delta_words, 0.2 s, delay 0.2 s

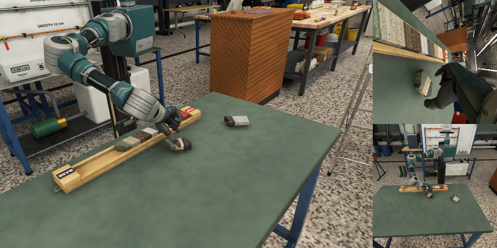R -45 452 723, 54 84 3, -5 0 100, 49, tips 15 3 124, 15 90 126, 6 44 74, -10 40 66, -21 39 60. Base. Camera 504, -1 49 87, 100 3 0

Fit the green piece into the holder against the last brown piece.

R left 1 down 22 away 1 close 1t500500500i500500500m500500500r500500500l501500499 B500500500
